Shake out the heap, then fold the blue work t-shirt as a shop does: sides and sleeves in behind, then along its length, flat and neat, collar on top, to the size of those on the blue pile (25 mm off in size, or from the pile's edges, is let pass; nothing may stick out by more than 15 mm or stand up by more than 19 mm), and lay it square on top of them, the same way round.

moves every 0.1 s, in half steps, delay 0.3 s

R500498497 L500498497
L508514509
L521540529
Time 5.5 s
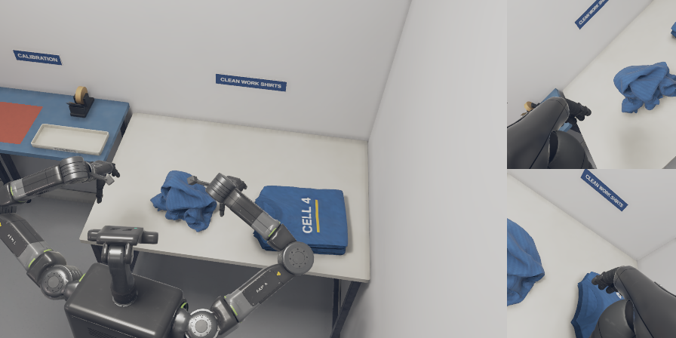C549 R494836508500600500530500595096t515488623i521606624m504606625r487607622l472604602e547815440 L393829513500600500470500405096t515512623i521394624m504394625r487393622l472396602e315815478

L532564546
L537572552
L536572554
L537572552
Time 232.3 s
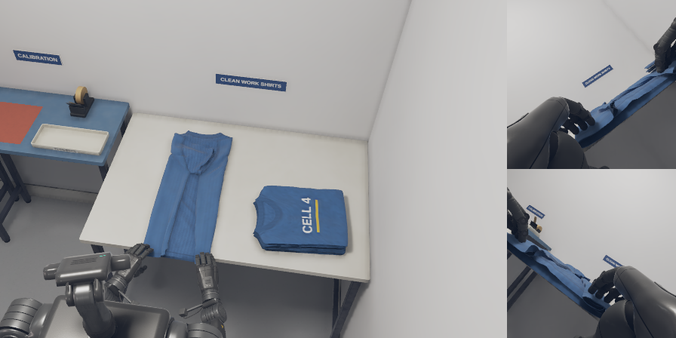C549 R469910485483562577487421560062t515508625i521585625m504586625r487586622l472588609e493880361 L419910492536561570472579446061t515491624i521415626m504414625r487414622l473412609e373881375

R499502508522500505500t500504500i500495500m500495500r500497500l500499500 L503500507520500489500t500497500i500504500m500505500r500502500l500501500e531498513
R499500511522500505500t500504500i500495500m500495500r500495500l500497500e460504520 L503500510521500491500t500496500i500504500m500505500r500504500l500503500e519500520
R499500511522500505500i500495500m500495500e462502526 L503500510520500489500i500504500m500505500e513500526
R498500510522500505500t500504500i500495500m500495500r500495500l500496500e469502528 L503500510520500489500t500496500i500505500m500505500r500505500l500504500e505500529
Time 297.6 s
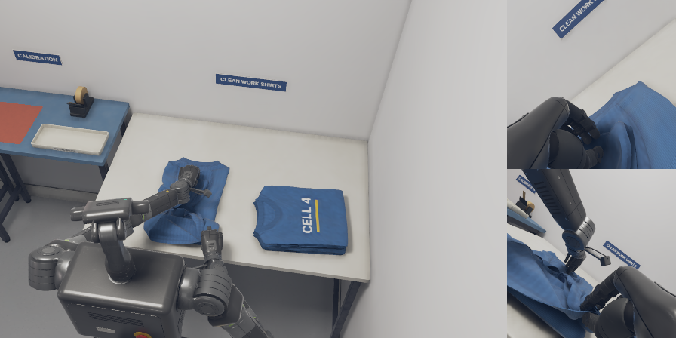C549 R475892507491576564490435575000t513540623i523553626m504556628r487547622l472549609e527870395 L458901583506590542488543410011t515466624i521440625m504439625r487439621l472437610e403843487

hold
Lt499514503
Lt499516503
Lt498516503
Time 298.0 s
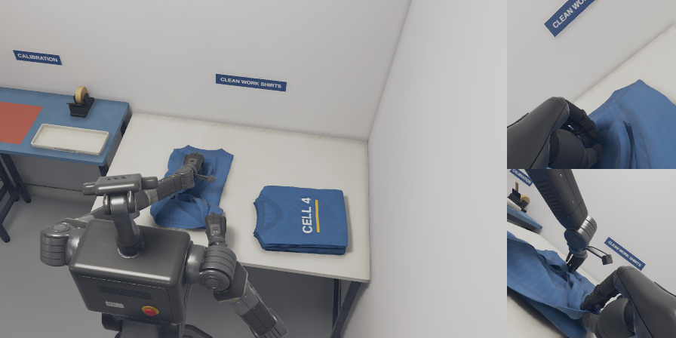C549 R477893523491577563490436576000t513540623i523553626m504556628r487547622l472549609e529870409 L460901600506591541488542410008t516463624i521440625m504439625r487439621l472437610e404843501

Lt498516502
Lt498516502
hold
Lt499514503
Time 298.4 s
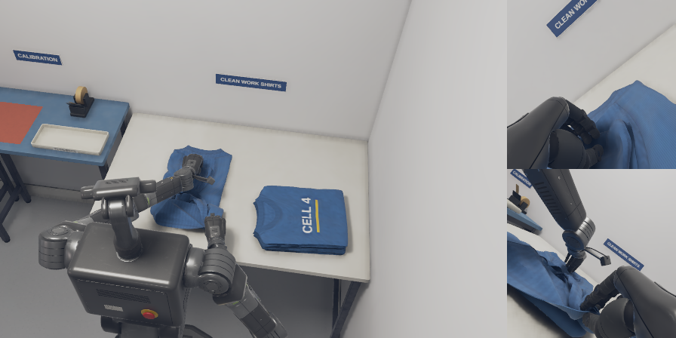C549 R477892521491576564490435576000t513540623i523553626m504556628r487547622l472549609e529870408 L460901598506590542488543410009t516464624i521440625m504439625r487439621l472437610e405843500

Lt500502501i500501500m500501500r500505500l500505500
Lt501495499i500504499m500502499
L498500501500500500500t501492498i500505499m500503499r500505500
Ll501502499
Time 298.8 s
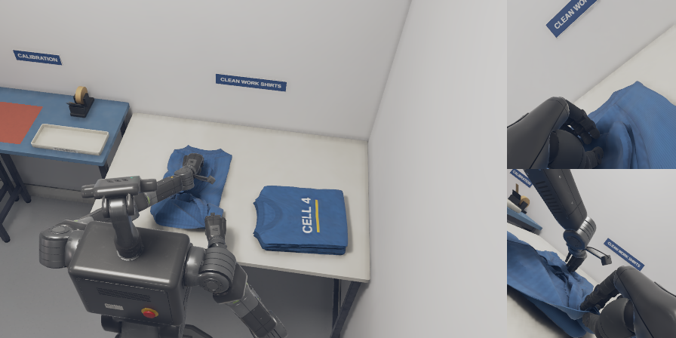C549 R477892522491576564490436576000t513540623i523553626m504556628r487547622l472549609e529870409 L460901598506591542488542410011t515466624i521440625m504439625r487439621l472438610e404843500

Lt500499500r500502500
Lt500502501r500502500l500502500
Lt499504501i500499500
Lm500500501
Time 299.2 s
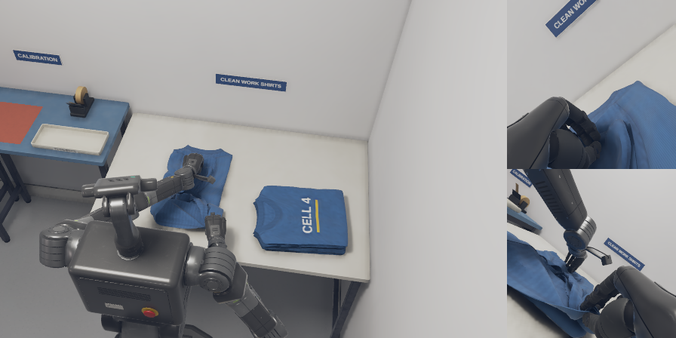C549 R477893522491577564490436576000t513540623i523553626m504556628r487547622l472549609e529870409 L460901599506591542488542410000t516458622i521444624m504442624r487445622l472443609e404843500

Lt499504501i500499501r500501500l500501500
L497500500i500499501
Lt500503501
hold
Ll500501500
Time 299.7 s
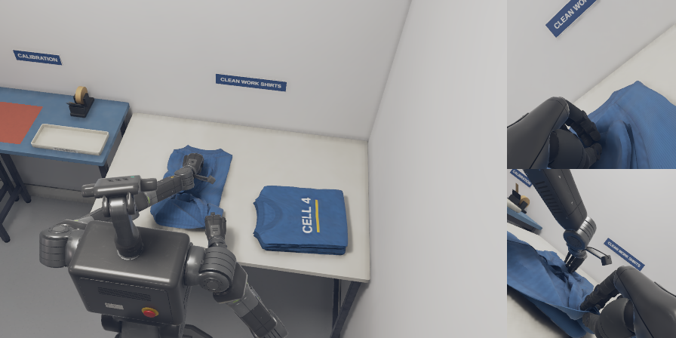C549 R477892522491577564490436576000t513540623i523553626m504556628r487547622l472549609e529870409 L460901599506591542488542410003t515461623i521443625m504442625r487447622l472445609e404843500

hold
hold
hold
hold
Lt500503501
hold
hold
Lr500501500
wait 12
L497496500
L497494500
L497494500
hold
hold
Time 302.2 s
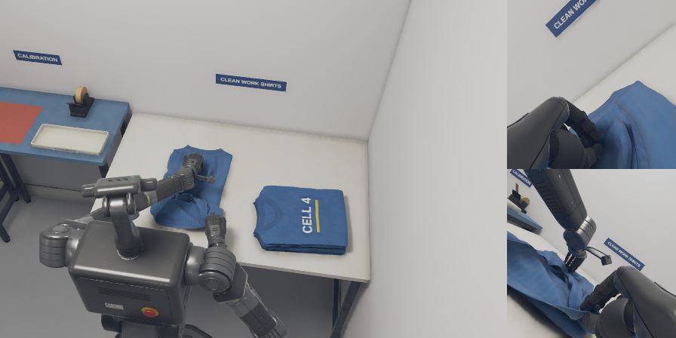C549 R477892522491577564490436576000t513540623i523553626m504556628r487547622l472549609e529870409 L460901599506591542488542410004t516462623i521443625m504442625r487448622l472446609e404843500

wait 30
L499504498
L499508498e505492503
hold
hold
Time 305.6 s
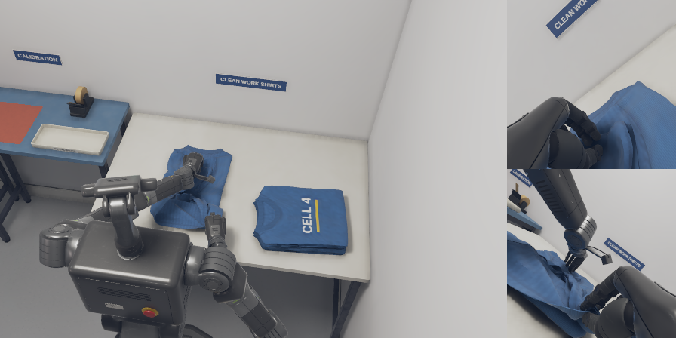C549 R477892522491577564490436576000t513540623i523553626m504556628r487547622l472549609e529870409 L460901599506591542488542410005t516463624i521443625m504442625r487448622l472446609e404843500

hold
Lt500503501
hold
B502500500
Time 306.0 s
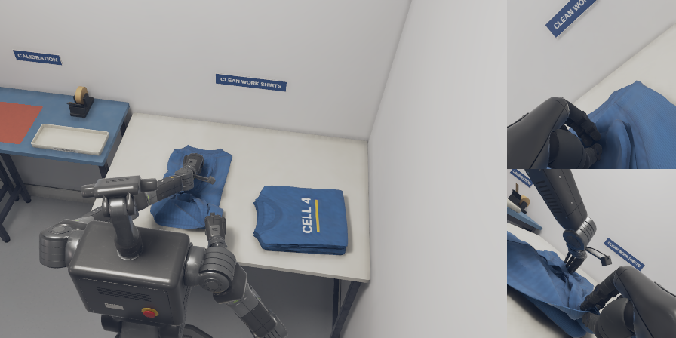C549 R477892522491577564490436576000t513540623i523553626m504556628r487547622l472549609e529870409 L460901599506591542488542410004t515462623i521443625m504442625r487448622l472446609e404842501

B511500500
B525500500
B540500500
B550500500
B554500500
B550500500
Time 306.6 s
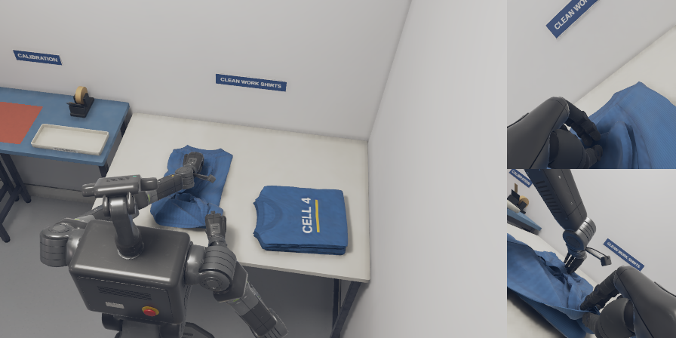C549 R477892524491576564490435575000t513540623i523553626m504556628r487547622l472549609e530870413 L460901601506590543488543411006t515464624i521443625m504442625r487448622l472446609e405842505

B541500500
B527500500
hold
hold
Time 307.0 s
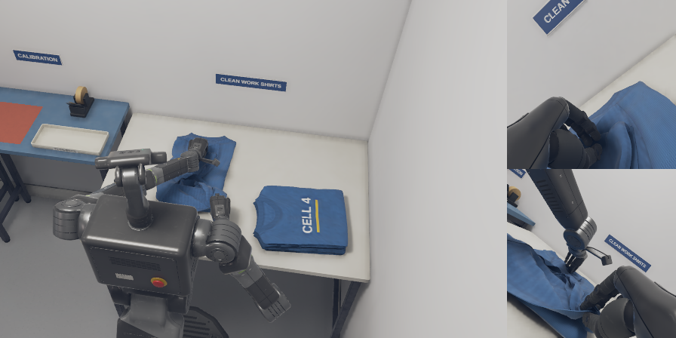C549 R480893547491577563490436576000t513540623i523553626m504556628r487547622l472549609e533870433 L464902624506591542488542410003t515461623i521443625m504442625r487448622l472446609e408842526

hold
hold
hold
hold
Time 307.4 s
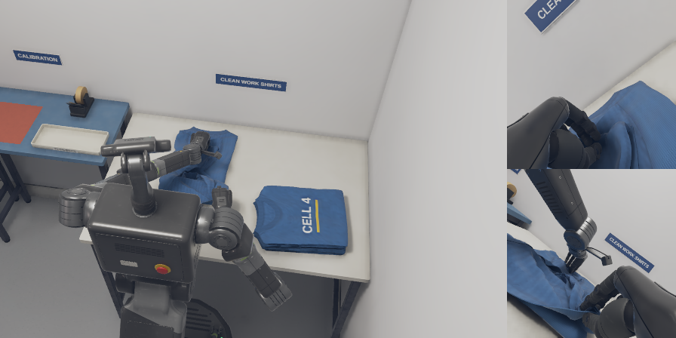C549 R481892554491577564490436576000t513540623i523553626m504556628r487547622l472549609e534870440 L465901631506591542488542410002t516460623i521443625m504442625r487448622l472446609e408842533

hold
hold
hold
L497484500
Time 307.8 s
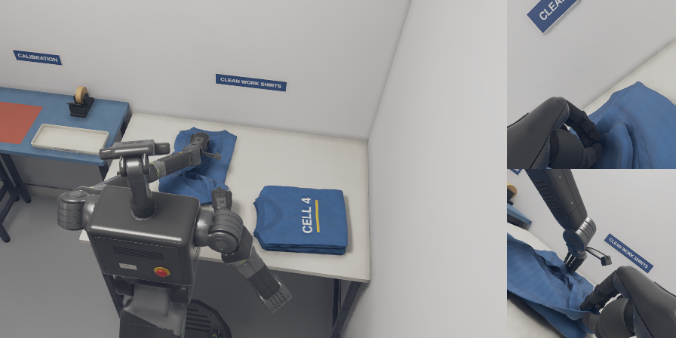C549 R481892553491577564490436576000t513540623i523553626m504556628r487547622l472549609e534870440 L464901630506591542488542410003t515461623i521443625m504442625r487448622l472446609e409842532

L498468501i500499500m500499500r500497500l500498500e471494515
L498458501t500506501i500496500m500497500r500492500l500494500e465486521
L496456495t500504500r500492500l500493500e461482521
L487454474497504500500t500507500i500493500m500493500r500492500l500490500e430494518
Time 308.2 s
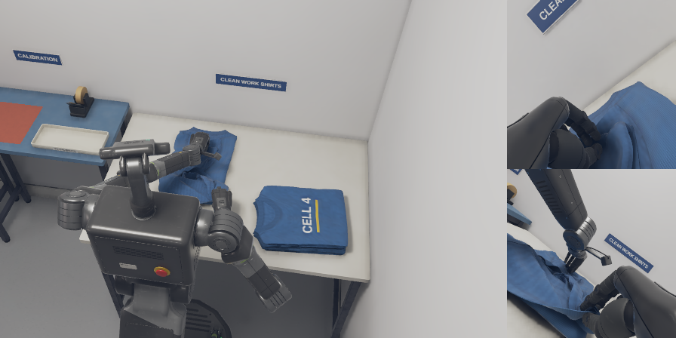C549 R481892553491577564490436576000t513540623i523553626m504556628r487547622l472549609e534870440 L464901630506591542488542410004t515462623i521443625m504442625r487448622l472446609e408842532

L475448453497510500500t500501500i500499500m500498500r500496500l500495500
L464446437496512501500t500506500i500494500m500494500r500493500l500492500
L460442432496514501500t500502500i500498500m500499500r500497500l500497500
L462440431493514501500t500507500i500493500m500493500r500492500l500492500
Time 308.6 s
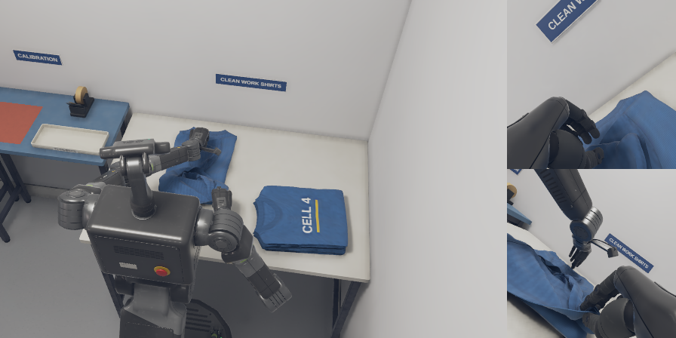C549 R481892553491577564490436576000t513540623i523553626m504556628r487547622l472549609e534870440 L464894630506591542488542410012t515467624i521439625m504440625r487440622l472440609e399840536

L461442429493514501500t500502500i500499500m500499500r500498500l500498500e406484502
L458454423494514502500t500506500i500494500m500494500r500494500l501494500
L455472416496514501500t500502500i500499500m500499500r500499500l501499500
L453486410496512501500t500507500i500493500m500493500r500494500l500494500
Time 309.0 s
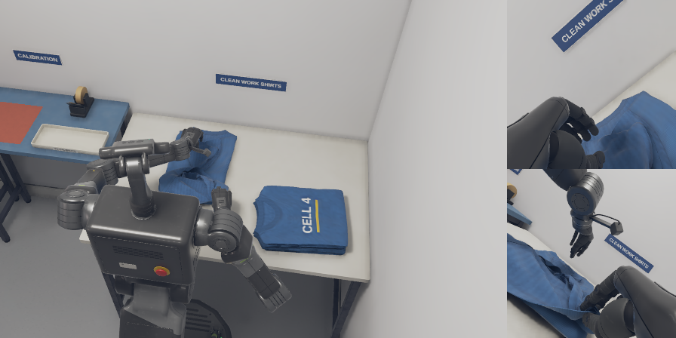C549 R481892553491577564490436576000t513540623i523553626m504556628r487547622l472549609e533870440 L457883617509592539479540411023t515472624i521434625m504434625r487433622l472431609e379841537

L451490408496512501500t500502500i500499500m500498500r500499500l500499500e419500473
L453488410496512501500t500506500i500494500m500494500r500494500l500494500e420494472
L454490411496512501500t500506500i500494500m500494500r500493500l500493500e425490471
L467494437496510501500t500506500i500494500r500494500e447494476
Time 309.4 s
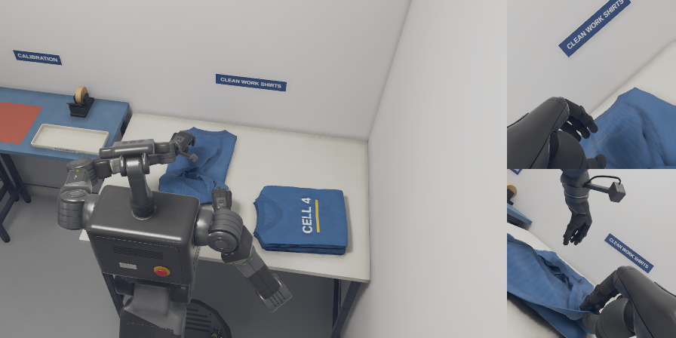C549 R481892553491577564490436576000t513540623i523553626m504556628r487547622l472549609e534870440 L449877601511593535472537411033t515477624i521429625m504429625r487428622l473426609e362840535

L482496468
hold
hold
hold
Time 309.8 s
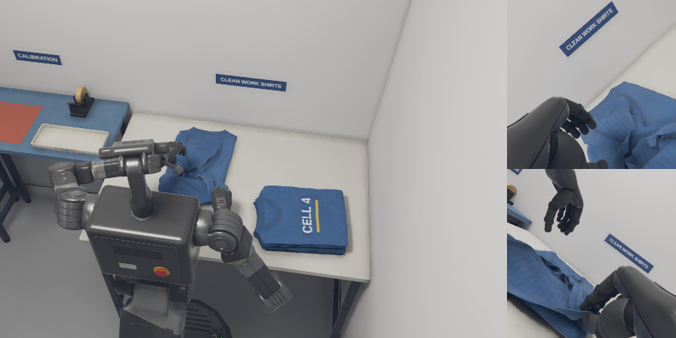C549 R481892553491577564490436576000t513540623i523553626m504556628r487547622l472549609e534870440 L441875585513594532465535413047t515484624i521422625m504422625r487421622l472419610e348839530

hold
hold
hold
L501498502
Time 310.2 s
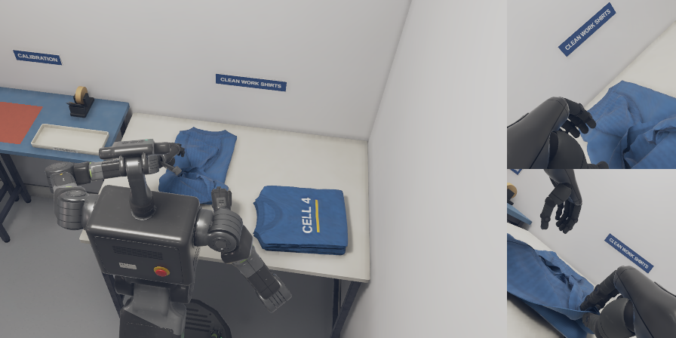C549 R481892553491577564490436576000t513540623i523553626m504556628r487547622l472549609e534870440 L440875584513594531464534413049t515485624i521421625m504421625r487421622l472418610e347839529

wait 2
L500500500
hold
L500502500500494500500t500499500m500501500l500501500
L500504500499480498500
L503508500496468498500i500501500r500501500l500502500
L503510500494462499500
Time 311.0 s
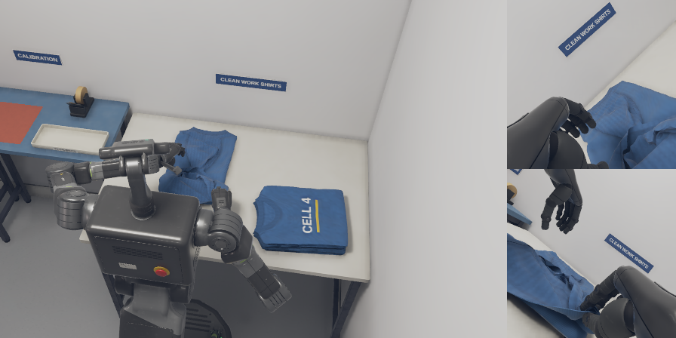C549 R481892553491577564490436576000t513540623i523553626m504556628r487547622l472549609e534870440 L440875584513594531464534413049t515485624i521421625m504421625r487421622l472418610e348839529

L503510503494460499500t500499500r500502500
L501510502496460498500t500494500i500503500m500502500l500501500e550520508
L501510502496460498500t500499500i500501500m500501500r500502500l500502500
L501508502494460499500t500494500i500503500m500502500
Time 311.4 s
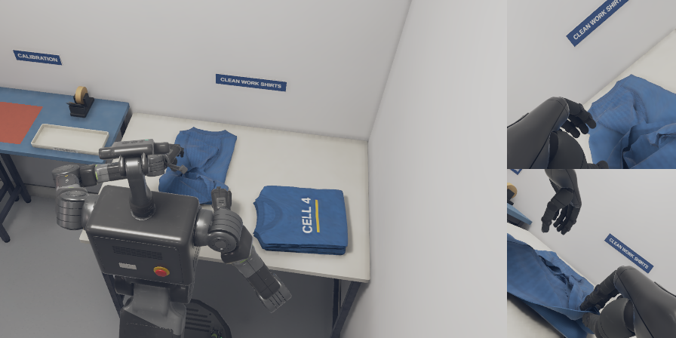C549 R481892553491577564490436576000t513540623i523553626m504556628r487547622l472549609e534870440 L440876585510595531477533408048t515485624i521421625m504422625r487421622l472419609e353843530

L501508504494460499500t500501500i500501500m500501500r500502500
L501510504494460499500t500496500i500503500r500501500
L501510502494462499500t500501500i500501500r500501500l500501500
L501510502494462499500t500496500i500502500m500501500r500501500
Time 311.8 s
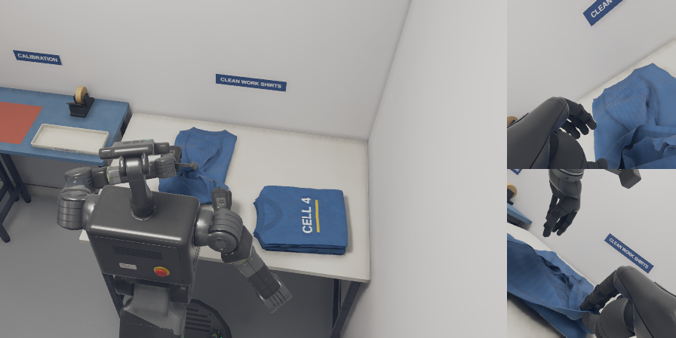C549 R481892553491577564490436576000t513540623i523553626m504556628r487547622l472549609e534870440 L440878585503595530502530405043t515482624i521423625m504423625r487423622l472421609e363847531

L500510503496460498500t500501500i500500501m501500500r500502500l500502500e554506503
L499510506496460498500t500496500i500502500m500501500
L501510504496460498500t500501500i500501500l500500499
L501510504493460498500m500503500r500501500l500501500
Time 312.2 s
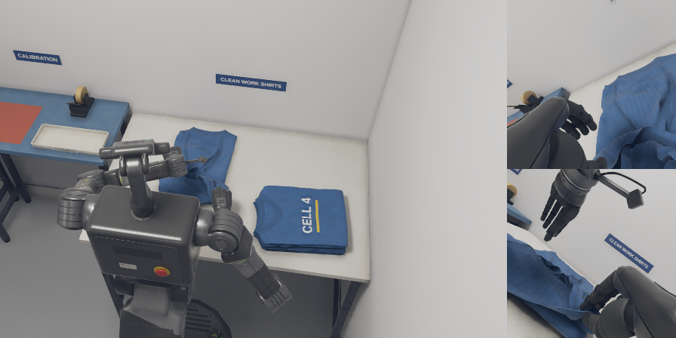C549 R481892553491577564490436576000t513540623i523553626m504556628r487547622l472549609e534870440 L441880585495597525529525408039t515479624i521426625m504424625r487424622l472422609e374850531

L500510503493460498500t500501500i500501500m500503500r500501500l500502500
L500510503494462499500t500496500i500503500m500501500r500501500
L508508501496468498500t500499500i500501500m500501500r500501500e543474514
L516506500497476497500t500498500i500502500m500501500r500501500l500501500e520420553
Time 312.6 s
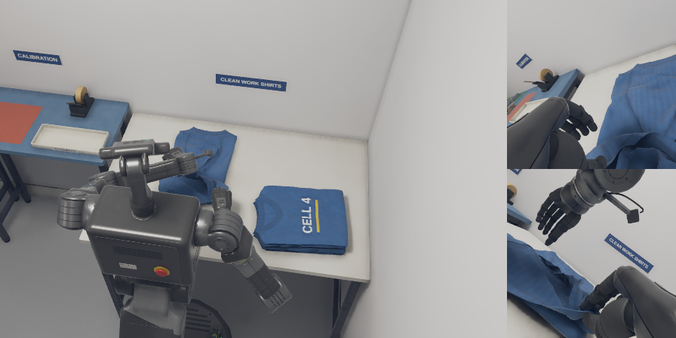C549 R481892553491577564490436576000t513540623i523553626m504556628r487547622l472549609e534870440 L441883586491598520553522418037t515479624i521427626m504425625r487426622l472423609e384851531

L500502503497478500500t500501500i500499500r500501500e502382573
L483504504496476501500m500501500e503406554
L483504504496478501500i500499500e508452522
hold
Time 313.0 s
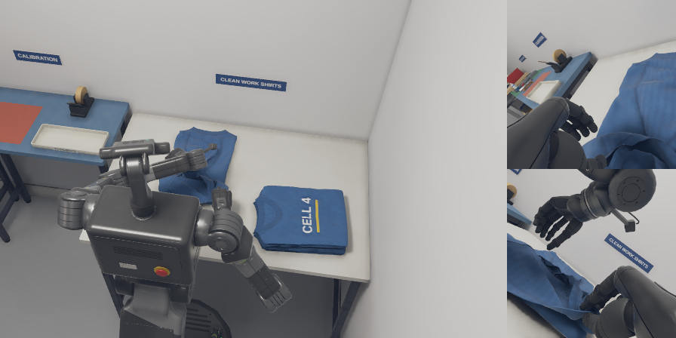C549 R481892553491577564490436576000t513540623i523553626m504556628r487547622l472549609e533870440 L443885586488598515570518431033t515477624i521429626m504428625r487427622l472426609e392846534

L499498498499496498500
L499498498
hold
hold
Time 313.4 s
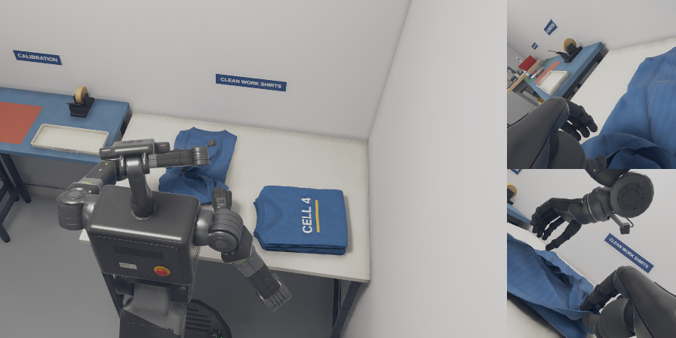C549 R481893553491577564490436576000t513540623i523553626m504556628r487547622l472549609e533870440 L441886587486598511578518441034t515478624i521428626m504428625r487428622l472426609e393833541

hold
L495510504494498492500
L489522509489496486500
L484530513484496480500
L483530511486496480500
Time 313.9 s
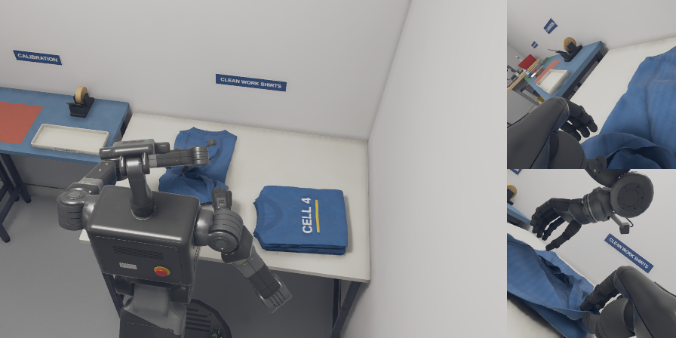C549 R481892553491577564490436576000t513540623i523553626m504556628r487547622l472549609e534870440 L441886587487599511579517441034t515478624i521428626m504428625r487428622l472426609e393833541

L488528507490496485500
L494526502
L499526498
L500522500
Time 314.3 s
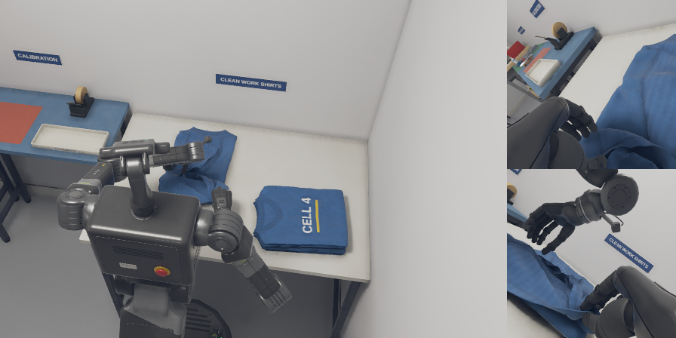C549 R481892553491577564490436576000t513540623i523553626m504556628r487547622l472549609e534870440 L440890588495600503581505441034t515478624i521428626m504428625r487428622l472426609e390835540

L500514500
hold
L499500498
hold
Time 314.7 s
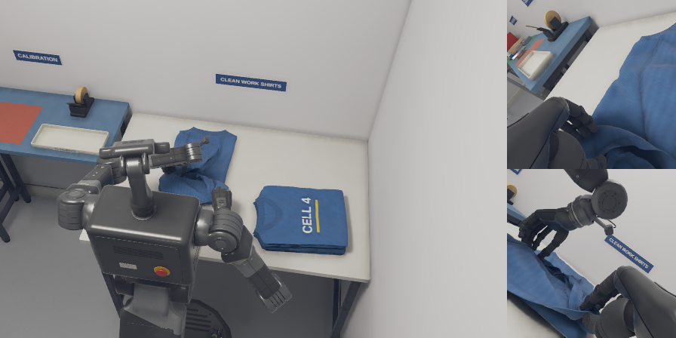C549 R481892553491577564490436576000t513540623i523553626m504556628r487547622l472549609e534870440 L439895588500600500582500442034t515478624i521428626m504428625r487428622l472426609e389838539

hold
hold
hold
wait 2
L499498498t500498500i500502500r500505500l500505500
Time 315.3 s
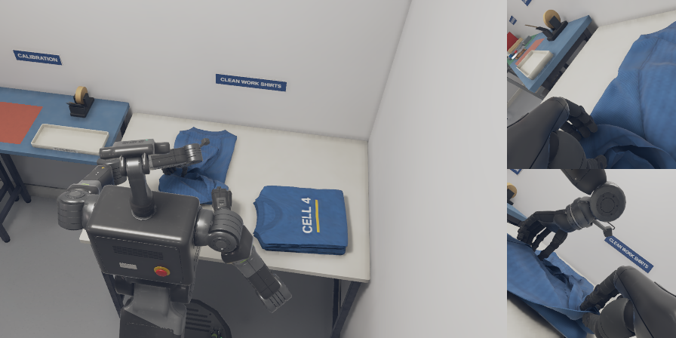C549 R481892553491577564490436576000t513540623i523553626m504556628r487547622l472549609e534870440 L439897588500600500582500442034t515478624i521428626m504428625r487428622l472426609e390838539

L500500497t501489498i500506499m500503499r500506500l500506500
Lt502479494i500512497m500506498
L502500496t503471490i499516496m500509498r500503500l500503500
Lt502477491i499513496m500508498r500503500l500503500
L502500496t501487495i500509498m500506499r500504500l500504500
Li500509497m500505499r500505500l500505500
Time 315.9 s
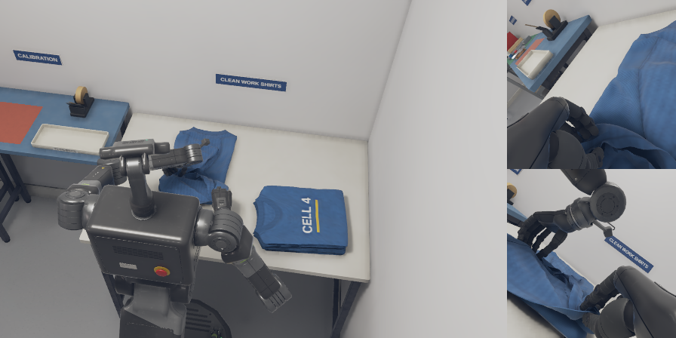C549 R481892553491577564490436576000t513540623i523553626m504556628r487547622l472549609e534870440 L439897588500600500582500442013t516463621i521437624m504433624r487434622l472432609e390838539

L502500496t501493497i500510497m500505499r500505500l500504500
Lt501492497m500505499r500504500l501504500
L502498496i499509497m500503500r500503500l501503500
Lt502492497i499511496m500503500r500503500l500503500
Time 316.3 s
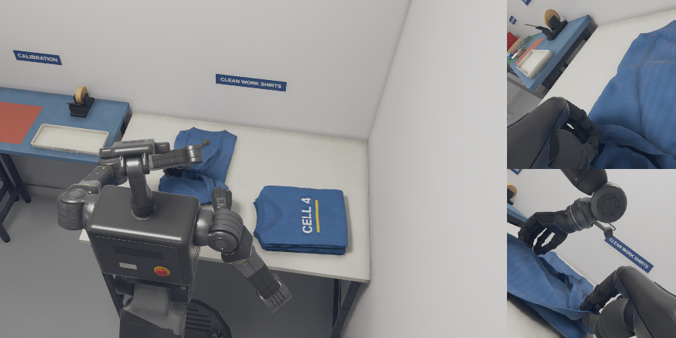C549 R481892553491577564490436576000t513540623i523553626m504556628r487547622l472549609e534870440 L440897588500600500582500442000t517451617i521443623m504439623r487437622l472436609e390838539

L503500497500502500500t502491497i499512496m500503500r500503500l500503500
Lt502491496i500513495m500503499r500503500
L502500496t502493497i500512496r500503500l500503500
Lt500511507i500501502m500500503r500505500l500505500
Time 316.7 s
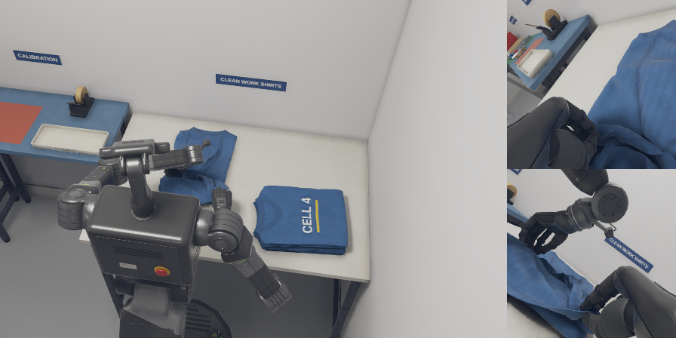C549 R481892553491577564490436576000t513540623i523553626m504556628r487547622l472549609e534870440 L440897587500600500582500442000t516449617i520443624m504443623r487442622l473440609e390838539

L500500497i500501501m500500503r500506500l500505500
Lt500508505i500504500m500501502r500506499l500506500
Lt500500502i500506500m500505500r500505499l500505500
L499498498t500497500m500505500
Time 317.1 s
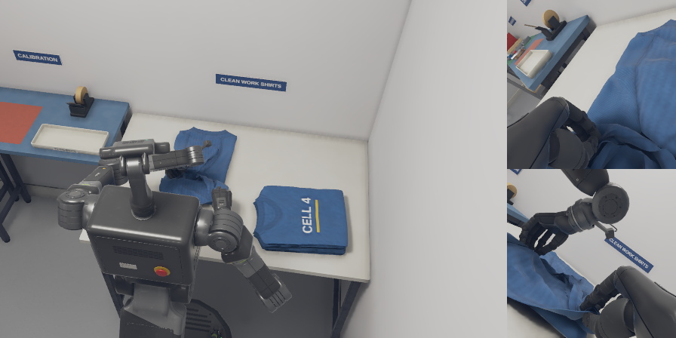C549 R481892553491577564490436576000t513540623i523553626m504556628r487547622l472549609e534870440 L441897587500600500581500442000t515450619i521443625m504445623r487446622l472444609e391839539

Lt500495500i500506499m500505500
Li500507498m500505500
Lt501490496i499509497m500503498
Lt503477490i498515494m501505496
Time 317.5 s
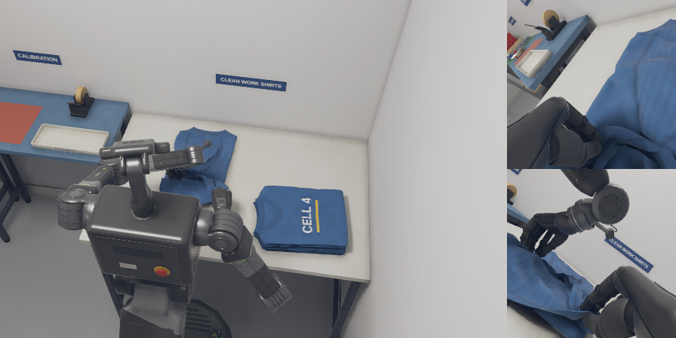C549 R481892553491577564490436576000t513540623i523553626m504556628r487547622l472549609e534870440 L441898586500600500581500442000t515458625i521447626m504449626r487452621l472451610e391839538

Lt504467483i497520491m501508495
hold
Lt505470485
hold
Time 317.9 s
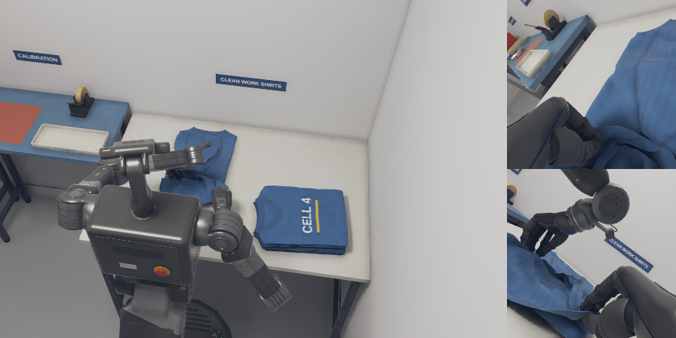C549 R481892553491577564490436576000t513540623i523553626m504556628r487547622l472549609e534870440 L441898586500600500581500442000t514455624i523450626m504451624r487452621l472451609e391839538

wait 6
L495486497503502503500
L490474490504504505500
L486464489505506506500
L486466489505506506500e479484509
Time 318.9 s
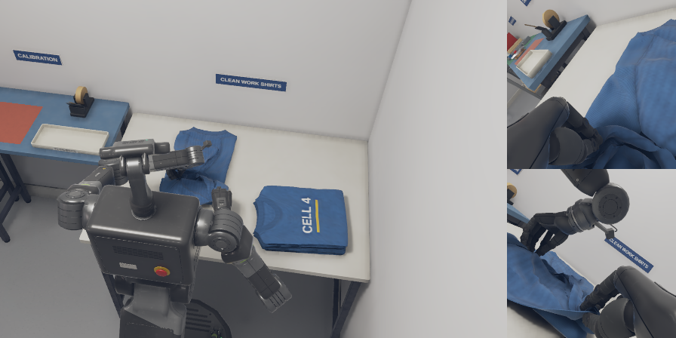C549 R481892553491577564490436576000t513540623i523553626m504556628r487547622l472549609e534870440 L441898586500600500581500442000t513453624i522450625m504451625r487452621l472451609e391839538

L486466489506506508500
L487466490505506506500
L491478492504504505500
hold
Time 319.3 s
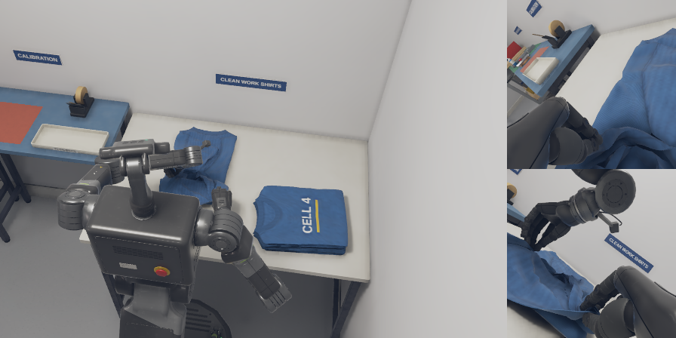C549 R481892553491577564490436576000t513540623i523553626m504556628r487547622l472549609e534870440 L438892585496600504579506439000t513453624i522450625m504451625r487453621l472451609e388837540

L499498498
Lt502504501i499499500m500499500r500497500l500496500
Lt501505500i500499500
Lt501503500
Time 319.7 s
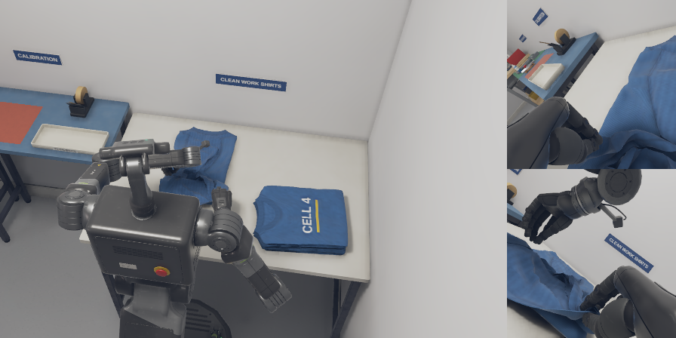C549 R481892553491577564490436576000t513540623i523553626m504556628r487547622l472549609e534870440 L437888584493600506577509437000t513453624i522450625m504451625r487453621l472451609e385835541

Lt500499498i500502499
Lt500496498i500503499
hold
L498500501499500498500t500499500i500501500m500499501r500498500l500499500
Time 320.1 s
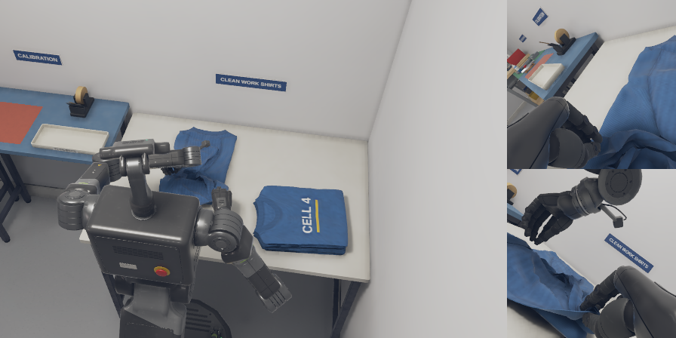C549 R481892553491577564490436576000t513540623i523553626m504556628r487547622l472549609e534870440 L437888584493600506577509437000t514457623i522448626m504450625r487450621l472447609e385835541

L500500503496498495500t500502500i500499500m500498500r500497500l500498500
L499500506495496494500t500510501i500492500m500492501r500492500l501494500
L501500504495494494500t500504500i500497500m500497500r500498500l500498500
L500500503496496495500t500507500i500493500m500493500r500494500l500494500
L500500503496496495500t501502500i499498500m500498500r500498500l500497500
L498500504496496495500t501508501i499493500m500492500r500492500l500492500
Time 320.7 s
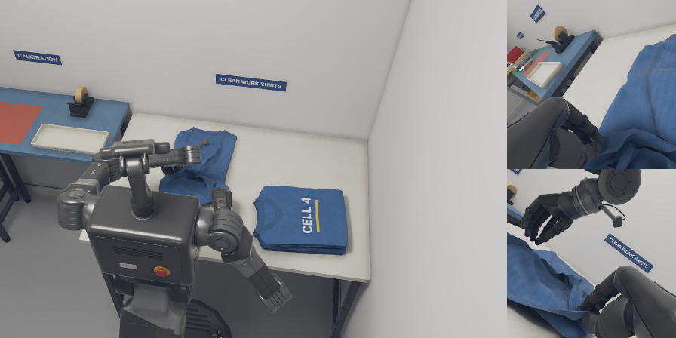C549 R481892553491577564490436576000t513540623i523553626m504556628r487547622l472549609e534870440 L437888584495600504578506438000t514459623i522447626m504447625r487446621l472445609e385835541

L501502504495496494500t501502501i499498500m500498500r500497500l500497500
L501502504495496494500t501506501i499494500m500493500r500493500l500493500
L501500504497496493500t500501500i500499500m500499500r500499500l500499500
L500500503498496494500t500506500i500494500m500494500r500494500l500494500
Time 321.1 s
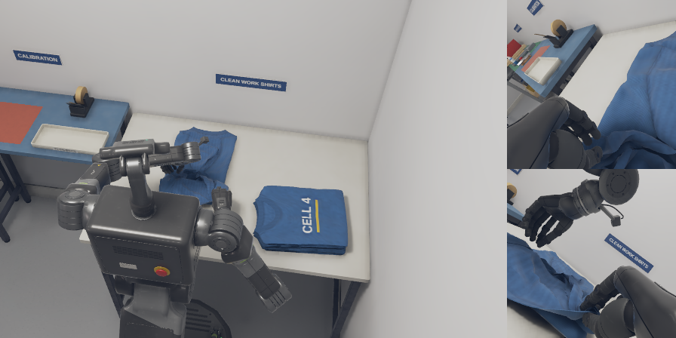C549 R481892553491577564490436576000t513540623i523553626m504556628r487547622l472549609e534870440 L438888585498600501580503440008t514465624i522441626m504442625r487442621l472440609e386835541

L500500503496496495500t500501500i500500499m501500500r500500501l500500499
L500502503496494495500t500505500i500495500m500495500r500495500l500495500
L501502504495494494500t500508500i500492500m500492500r500492500l500492500
L500510503
